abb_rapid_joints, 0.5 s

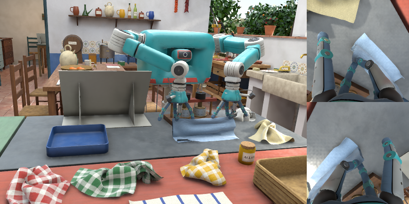R joints 85 45 -92 87 -85 70 63, 501 -188 88, -1 0 -100, -100 9 1, 0, tips 0 -5 124, 75 0 122, 0 5 126, -75 0 122. L joints 89 25 -92 69 -85 71 57, 528 66 89, 4 1 -100, 100 -8 4, 0, tips 0 4 125, 85 0 117, 0 -9 126, -83 0 119. Torso joints 477. Base. Camera 1489 -644 452, -91 32 -26, 32 95 4
T_ROB_R: MoveAbsJ [85.2,45.3,-92.5,87.2,-85.4,70.2,62.5], vmax, fine, tool0;
T_ROB_R: g_MoveTo 0.0;
T_ROB_R: Set_thumb [0.0,-4.7,123.5];
T_ROB_R: Set_index [75.4,0.0,122.2];
T_ROB_R: Set_middle [0.0,5.1,126.1];
T_ROB_R: Set_ring [-75.5,0.0,122.0];
T_ROB_L: MoveAbsJ [89.2,24.7,-92.0,69.3,-84.8,71.4,56.8], vmax, fine, tool0;
T_ROB_L: g_MoveTo 0.0;
T_ROB_L: Set_thumb [0.0,4.0,124.7];
T_ROB_L: Set_index [85.1,0.0,117.5];
T_ROB_L: Set_middle [0.0,-8.8,125.8];
T_ROB_L: Set_ring [-83.2,0.0,118.7];
Set_torso [477.0];
Set_base [0.0,0.0,0.0];

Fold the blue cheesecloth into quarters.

T_ROB_R: MoveAbsJ [81.9,46.0,-95.1,95.1,-91.3,65.9,70.4], vmax, fine, tool0;
T_ROB_R: Set_thumb [0.0,25.7,96.9];
T_ROB_R: Set_index [75.3,0.0,122.3];
T_ROB_R: Set_middle [0.0,-38.8,80.4];
T_ROB_R: Set_ring [-75.1,0.0,122.1];
T_ROB_L: MoveAbsJ [86.0,25.9,-94.4,76.9,-87.5,68.3,62.8], vmax, fine, tool0;
T_ROB_L: Set_thumb [0.0,-29.4,96.1];
T_ROB_L: Set_index [85.7,0.0,117.4];
T_ROB_L: Set_middle [0.0,34.2,81.1];
T_ROB_L: Set_ring [-85.0,0.0,117.5];
Set_base [0.3,0.0,0.0];
